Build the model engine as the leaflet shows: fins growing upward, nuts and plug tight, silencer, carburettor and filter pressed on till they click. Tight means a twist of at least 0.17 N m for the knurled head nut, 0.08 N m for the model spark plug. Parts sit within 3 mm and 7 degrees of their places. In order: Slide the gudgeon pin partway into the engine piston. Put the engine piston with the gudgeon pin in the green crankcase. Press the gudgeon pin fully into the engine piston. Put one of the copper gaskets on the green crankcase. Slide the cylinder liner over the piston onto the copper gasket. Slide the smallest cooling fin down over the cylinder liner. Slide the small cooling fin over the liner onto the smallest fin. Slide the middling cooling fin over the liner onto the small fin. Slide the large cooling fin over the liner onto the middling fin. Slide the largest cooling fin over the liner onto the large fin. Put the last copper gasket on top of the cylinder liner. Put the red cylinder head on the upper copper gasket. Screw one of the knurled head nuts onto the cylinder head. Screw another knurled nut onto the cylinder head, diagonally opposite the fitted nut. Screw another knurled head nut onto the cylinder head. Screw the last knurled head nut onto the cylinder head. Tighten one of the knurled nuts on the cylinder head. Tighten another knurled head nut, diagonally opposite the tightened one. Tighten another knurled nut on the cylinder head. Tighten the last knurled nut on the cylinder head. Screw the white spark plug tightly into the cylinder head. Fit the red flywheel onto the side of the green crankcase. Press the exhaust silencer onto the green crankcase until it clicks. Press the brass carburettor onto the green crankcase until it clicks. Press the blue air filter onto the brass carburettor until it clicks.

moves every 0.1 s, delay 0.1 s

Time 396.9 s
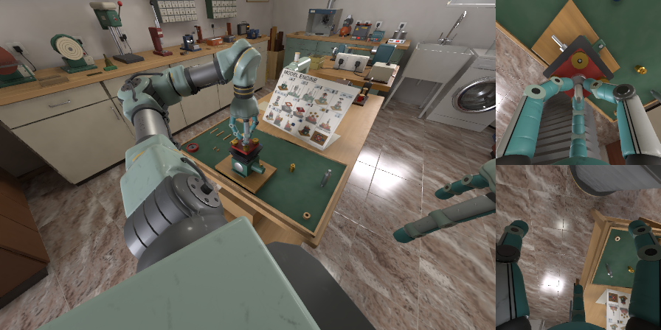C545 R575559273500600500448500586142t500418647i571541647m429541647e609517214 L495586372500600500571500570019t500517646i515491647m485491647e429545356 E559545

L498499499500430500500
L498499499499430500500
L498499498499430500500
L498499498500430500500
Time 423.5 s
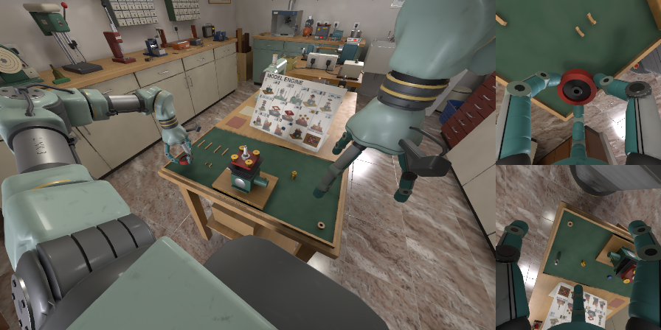C545 R548559302500600500416500555142t500418647i571541647m429541647e604517262 L434614379516598490575481437052t500532646i531482647m470483647e391539324 E533544

L539462503479485472500
L530475500482488476500
L522488498485493478500
L517500495486496477500
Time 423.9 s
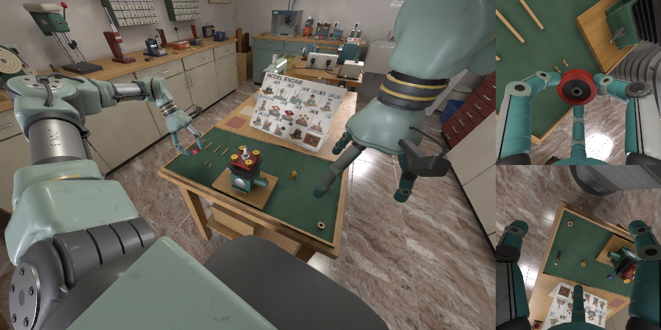C545 R548559302500600500416500555142t500418647i571541647m429541647e604517262 L447602379548584473572445458052t500532646i531482647m470483647e397536329 E533544

L515507495486498474500
L511509495488499476500e519519517
L508508496491500481500e521514517
L506506495493500487500e522505515
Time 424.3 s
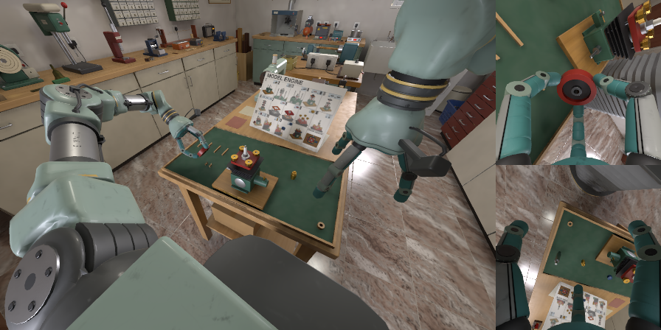C545 R548559302500600500416500555142t500418647i571541647m429541647e604517262 L453604378569562462555422470052t500532646i531482647m470483647e402541334 E533544

L507506493494500489500e529499519
L505504494495500491500e536493520
Le530493516
L501498499
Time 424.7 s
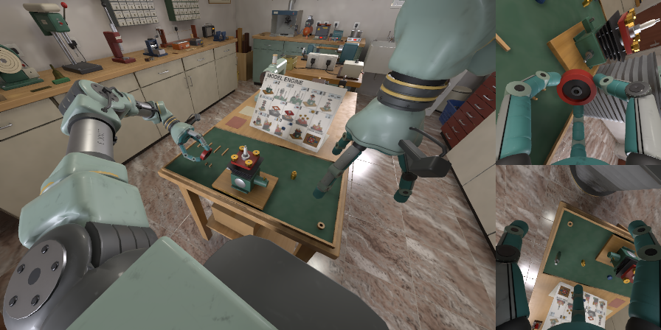C545 R548559302500600500416500555142t500418647i571541647m429541647e604517262 L455607377576549458543413476052t500532646i531482647m470483647e412541340 E533544

hold
Li485508495m516506495
hold
hold
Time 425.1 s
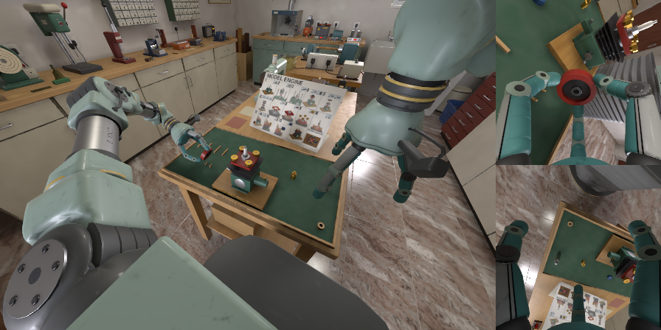C545 R548560302500600500416500555142t500418647i571541647m429541647e604518262 L455607377576549458543413476052t500532646i531482647m470482647e413540341 E533544

hold
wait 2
L501498497
hold
hold
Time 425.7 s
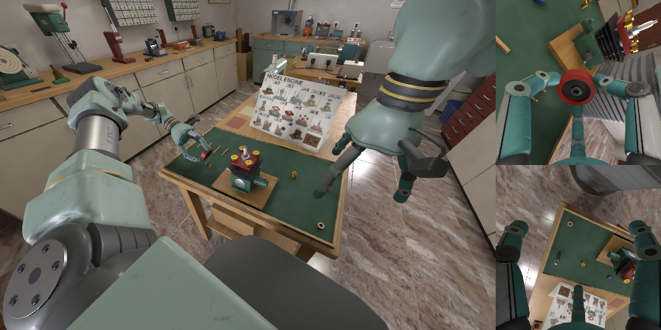C545 R548560302500600500416500555142t500418647i571541647m429541647e604518262 L455607377576549458543413476052t500531646i531482647m471482647e413540341 E533544

L501497498
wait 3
L499496498500499500500
L496493498
L491490498500498500500
L487487497500498500500i484507495m515508495
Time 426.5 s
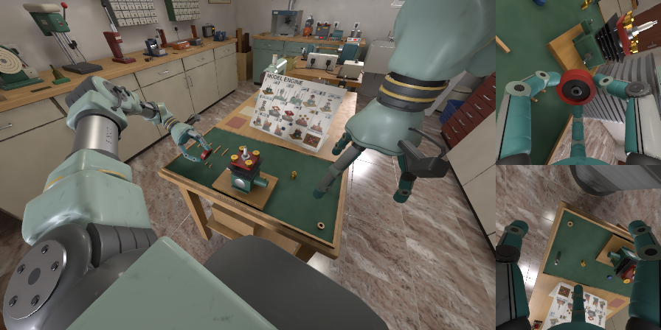C545 R548560302500600500416500555142t500418647i571541647m429541647e604518262 L455606377577549459543413477052t500531646i531482647m471482647e413540340 E533544

L483485497500497500500
L480483496500497500500
L477482495500497500500
L476482494500497500500
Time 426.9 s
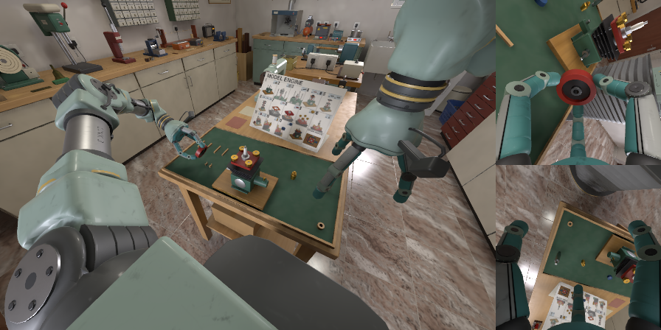C545 R548560302500600500416500555142t500418647i571541647m429541647e604518262 L450602377578549461544413478052t500531646i531481647m470482647e409538338 E533544

L475482493500496500500e479499484
L475484491500495500500e476501483
L475486489500495500500e475502481
L476488488500496500500e477504482
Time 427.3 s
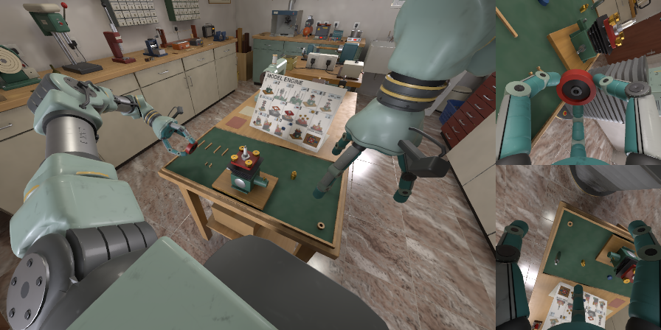C545 R548560302500600500416500555142t500418647i571541647m429541647e604518262 L441597375580549465545413480052t500531646i531481647m470482647e401537332 E533544

L478490488500496500500e478506483
L480493488500497500500e479509481
L483496488500497500500
L486498488500497500500
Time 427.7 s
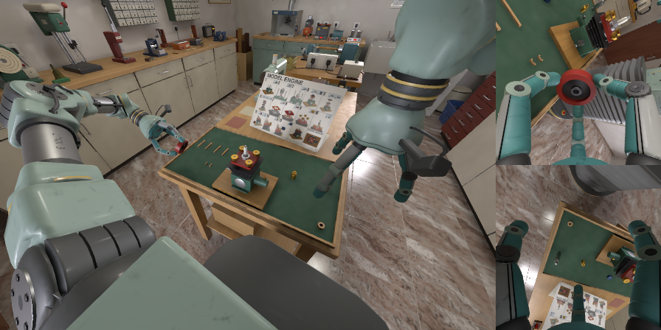C545 R548559302500600500416500555142t500418647i571541647m429541647e604517262 L433594372581549469546413482052t500531646i531481647m470482647e391539324 E533544

L489500488e485512485
L492501488500498500500e485514485
L495502489e488514487
L497503490e491512490
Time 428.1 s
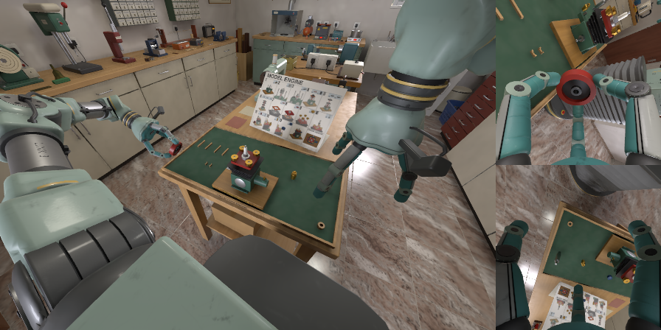C545 R549559302500600500416500555142t500418647i571541647m429541647e604517262 L429595370582549471546413484052t500531646i531481647m470482647e387542320 E533544

L502508488e494507493
L512516487500501501500e495511496
Re499500501 L522520489500502501500e495526495
L528517494500503500500
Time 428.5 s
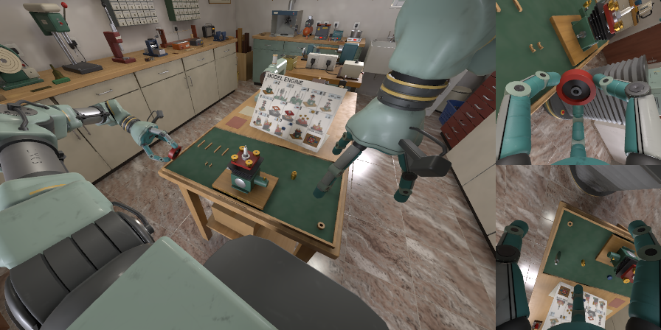C545 R549559302500600500416500555142t500418647i571541647m429541647e604517262 L429598367582549471547413484052t500531646i531481647m470482647e384544317 E533544

L529510499501504500500
L527505501501504500500e504544502
L527503502501504500500e509538507
L527501502500504500500
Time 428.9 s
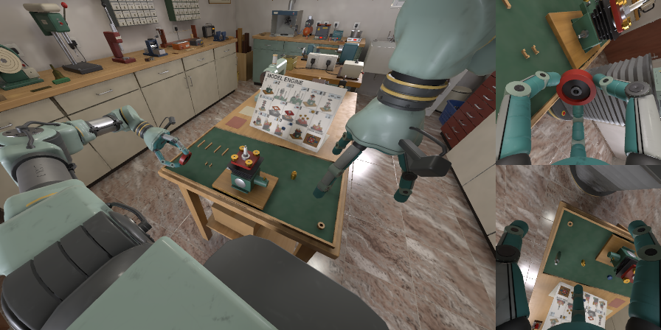C545 R549559302500600500416500555142t500418647i571541647m429541647e604517262 L439604367580550468546413482052t500531646i531481647m470482647e384560317 E533544

L528499503500504500500
L528498504500503500500
L528496505500503500500
L528495505500504500500i484507495m515506495
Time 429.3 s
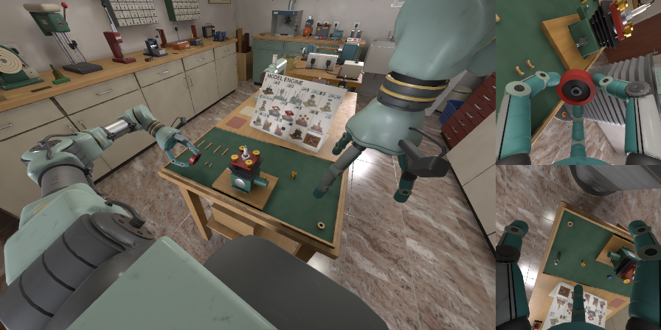C545 R549560302500600500416500555142t500418647i571541647m429541647e604517262 L447604368579550464546413480052t500531646i531481647m470482647e387567320 E533544

L527494505501504500500
L525493504501503500500
L523492504501503500500
L520492503
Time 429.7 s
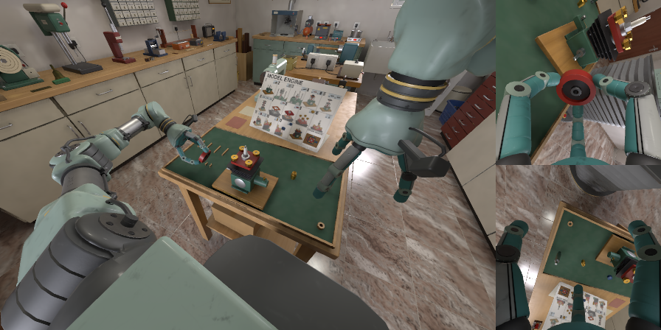C545 R548560302500600500416500555142t500418647i571541647m429541647e604517262 L456603370577550461545414477052t500531646i531481647m470482647e393573324 E533544

L518492502500502500500
L514493502
L511494501500501500500
L508495500500501500500
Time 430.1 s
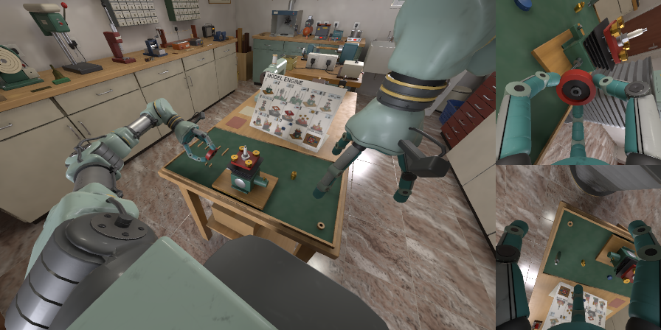C545 R548560302500600500416500555142t500418647i571541647m429541647e604517262 L462602372576551459545414476052t500531646i531481647m470482647e397575328 E533544

hold
hold
hold
L500499498500500499500
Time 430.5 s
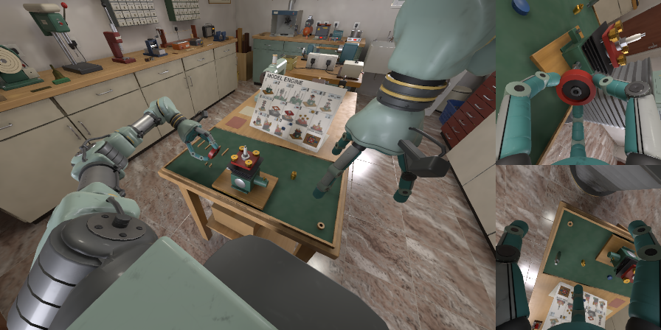C545 R548559302500600500416500555142t500418647i571541647m429541647e604517262 L464601372576551459544414476052t500531646i531481647m470482647e399575329 E533544

L498506496497500494500
L497513495495500489500
L495520493492500485500
L494523492491500483500
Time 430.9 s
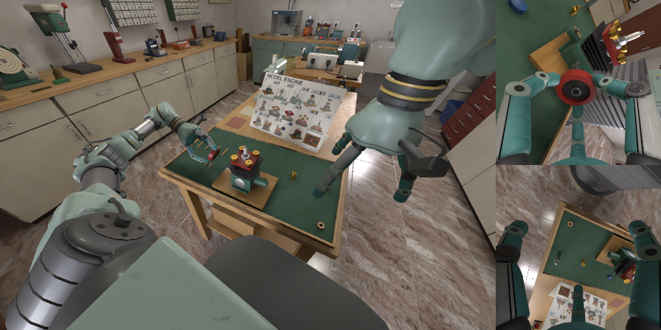C545 R548560302500600500416500555142t500418647i571541647m429541647e604517262 L463604371580541456536409480052t500531646i531481647m470482647e400579328 E533544

L495525491490500482500
L495525491490500482500
L496523492491500483500
L496519493492500485500
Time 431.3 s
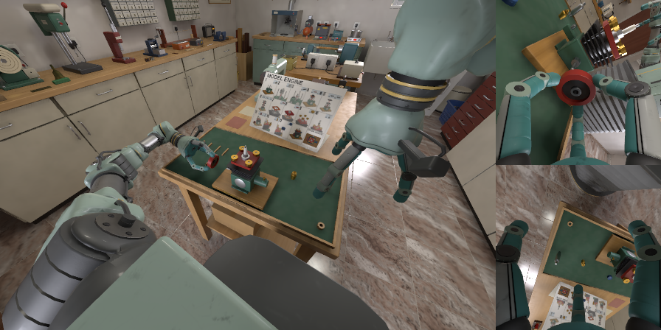C545 R548559302500600500416500555142t500418647i571541647m429541647e604517262 L462612369586521453518402490052t500531646i531481647m470482647e402585328 E533544

L498512494
hold
hold
hold
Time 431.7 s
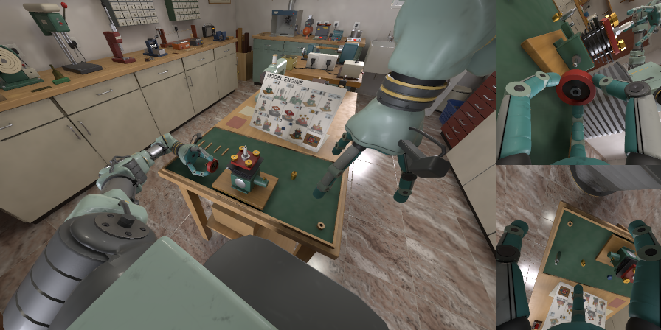C545 R548560302500600500416500555142t500418647i571541647m429541647e604517262 L461616368587509452508400496052t500531646i531481647m470482647e407590329 E533544

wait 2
L510497497
L520497497
L528497495
L529497495500499499500
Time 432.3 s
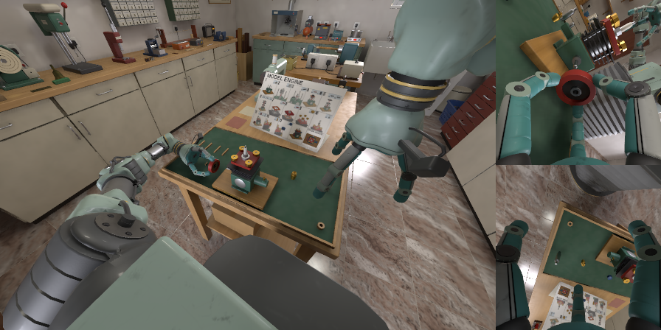C545 R548559302500600500416500555142t500418647i571541647m429541647e604517262 L463616368587509452508400496052t500531646i531481647m470482647e407590328 E533544

L525497494
L519497493
L513497493
L510498493
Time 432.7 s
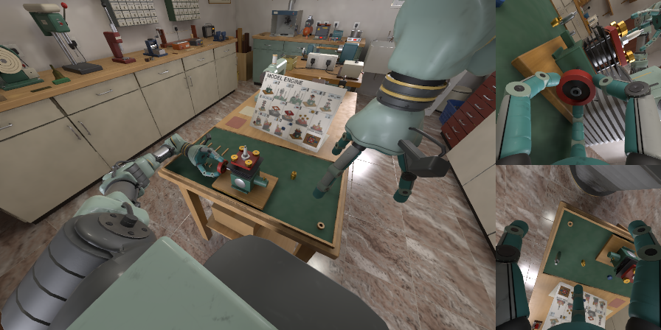C545 R548560302500600500416500555142t500418647i571541647m429541647e604517262 L472616367588508453507400496052t500531646i531481647m470482647e408594327 E533544

L508498494
L507498494
hold
hold
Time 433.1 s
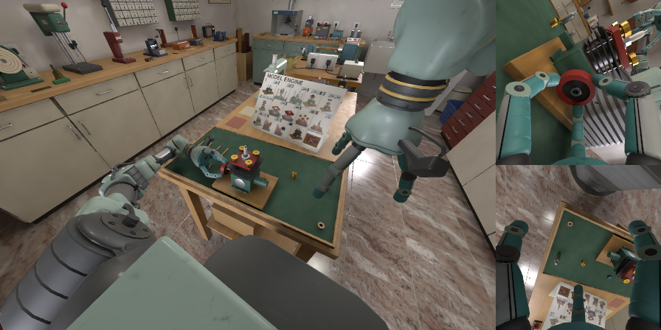C545 R548559302500600500416500555142t500418647i571541647m429541647e604517262 L475616365588508453507400496052t500531646i531481647m470482647e407595326 E533544

L501498498m516506495
hold
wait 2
L506498495
L511498492
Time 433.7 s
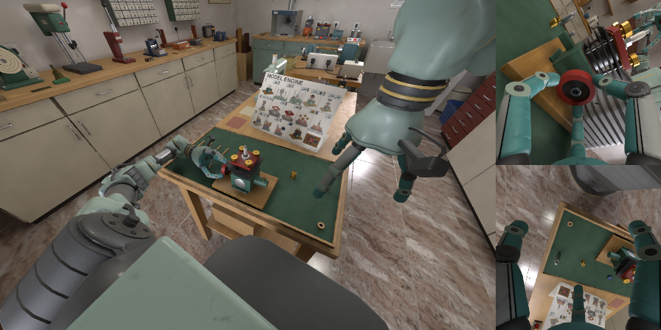C545 R548560302500600500416500555142t500418647i571541647m429541647e604517262 L475616365588508453507400496052t500531646i531480647m470481647e407595325 E533544

L514497490
L513497491
L511497493
L509498494
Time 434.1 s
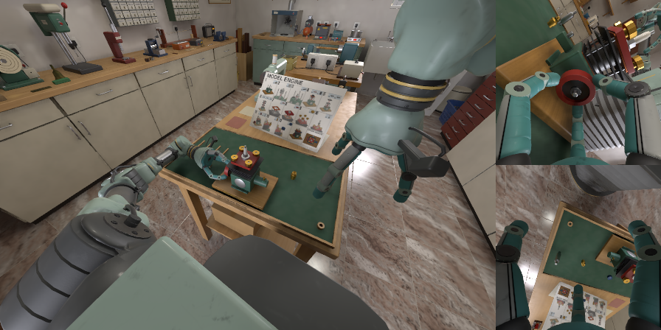C545 R548560302500600500416500555142t500418647i571541647m429541647e604517262 L479616363588508453507400496052t500530646i531480647m470481647e407597324 E533544

hold
L504498496
hold
hold
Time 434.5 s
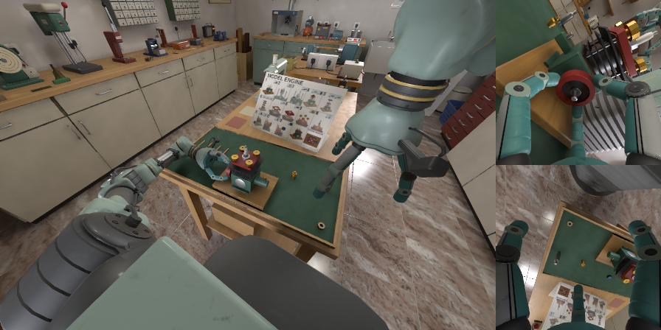C545 R548559302500600500416500555142t500418647i571541647m429541647e605517262 L481616362588508453507400496052t500530646i531480646m470481646e407597324 E533544

L502498497
L501498498t500495499i487506497m512505497
Lt500498499i496502499m504502499
L501498498t500501500i501500500m499500500
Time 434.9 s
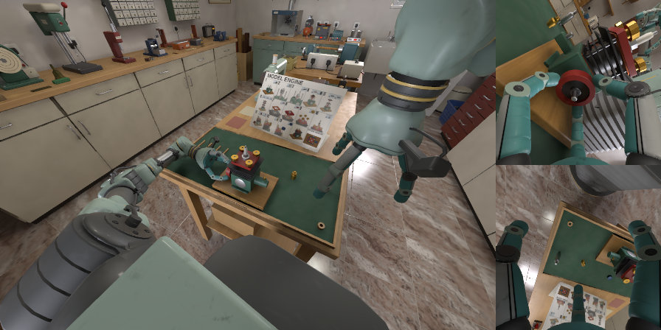C545 R549559302500600500416500555142t500418647i571541647m429541647e605517262 L480616362588508453507400496052t500530646i531480646m470481646e407597324 E533544

Lt500502500i502499500m499499500
L501499498t500504500i502499500m498499500
Lt500505500i503498500m497498500
Lt500508500i505498500m494498500
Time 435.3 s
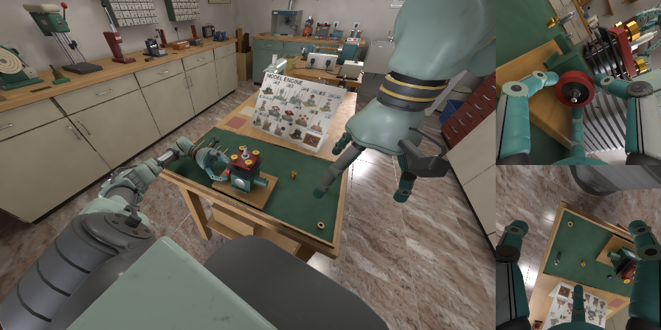C545 R548560302500600500416500555142t500418647i571541647m429541647e604517262 L480616362588508453507400496058t500534646i534479646m468479646e407597324 E533544

Lt500507500i503500500m496499500
Li501501500m498500500
Lm500501500
hold
Lt500501501
hold
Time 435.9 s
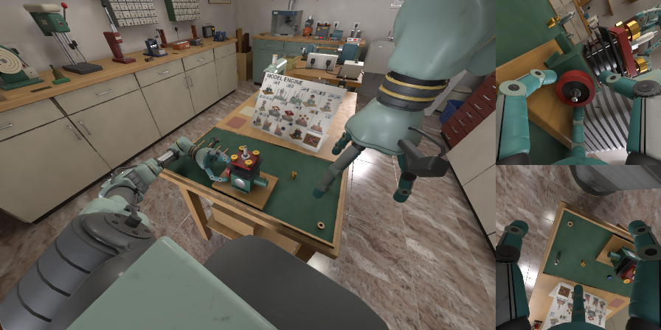C545 R548560302500600500416500555142t500418647i571541647m429541647e604517262 L480616362588508453507400496068t500542647i537478646m464479646e407597324 E533544

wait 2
L492498503
L483497507500500501500
L476495511502500503500
L475490512504500507500
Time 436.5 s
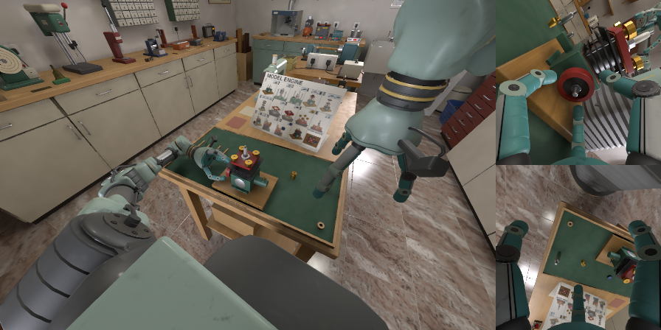C545 R548560302500600500416500555142t500418647i571541647m429541647e604517262 L477616364588509453508400496068t500542647i537478646m464479646e407596325 E533544

L477480511509500517500
L479469511514500527500
L482460509519500534500
L486457508520500537500
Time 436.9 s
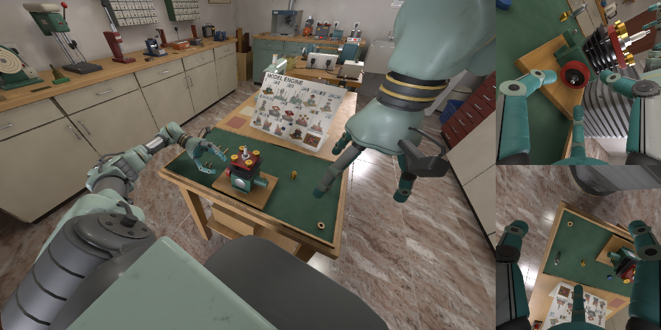C545 R548559302500600500416500555142t500418647i571541647m429541647e604517262 L469608369582537456532407483068t500542647i537478646m464479646e400582327 E533544

L491459506519500535500
L497462504518500534500
L503463502518500534500
L508462501520500536500
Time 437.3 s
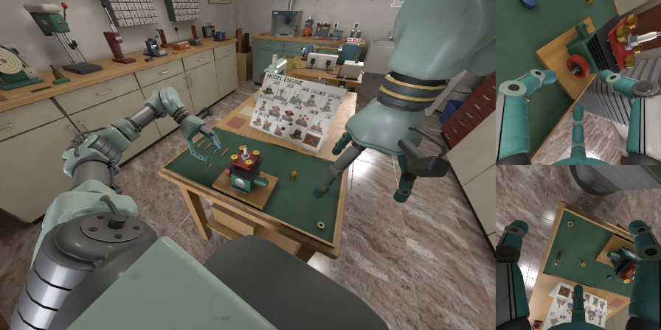C545 R548559302500600500416500555142t500418647i571541647m429541647e604517262 L466598371562571466562429466068t500542647i537478646m464479646e397571329 E533544

L513459501521500537500
L516459500521500538500
L517459500521500537500
L515461500519500533500
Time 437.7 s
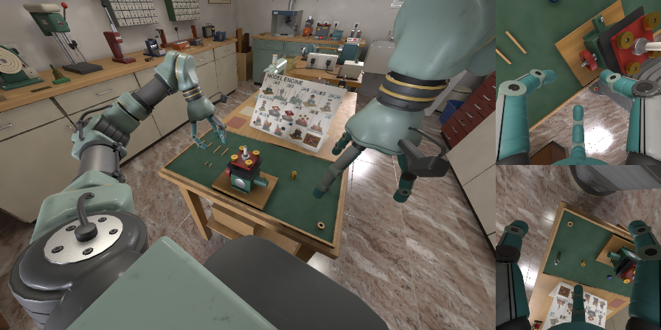C545 R548560302500600500416500555142t500418647i571541647m429541647e604517262 L469587372526596485584471454068t500542647i537478646m464479646e405560336 E533544

L510465500514500523500
L505471499
L501481499
hold
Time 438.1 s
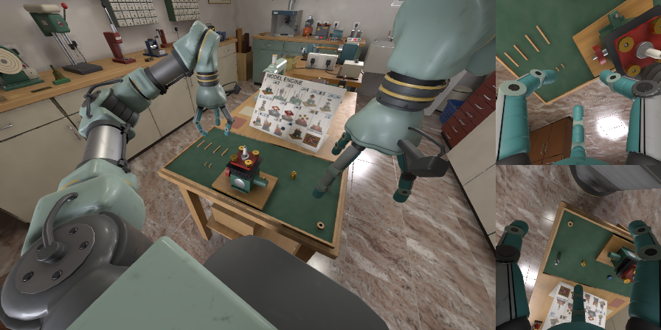C545 R548560302500600500416500555142t500418647i571541647m429541647e603517263 L471576373500600500588500452068t500542647i537478646m464479646e414547342 E533544

L500496499
hold
hold
hold
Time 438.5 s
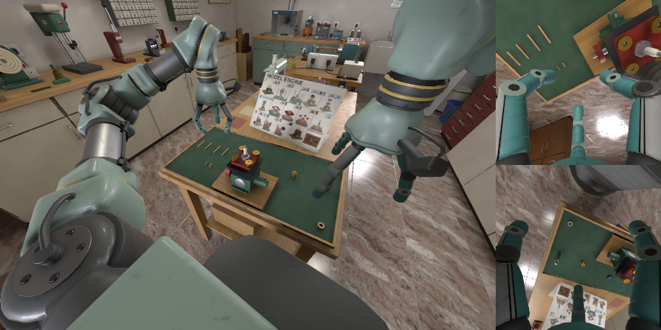C545 R548559302500600500416500555142t500418647i571541647m429541647e604517262 L471575373500600500588500452068t500542647i537478646m464479646e415545342 E533544

B500499495
B500497481
B500495462
B500493449
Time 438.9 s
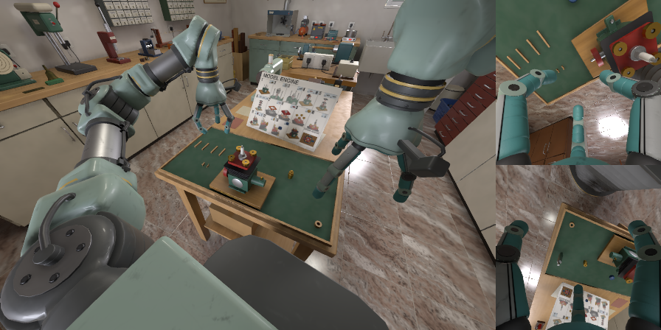C545 R548559302500600500416500555142t500418647i571541647m429541647e605517262 L471575373501600500588499452068t500542647i537478646m464479646e416545342 E533544

B500493447
B500494455
B500496473
hold
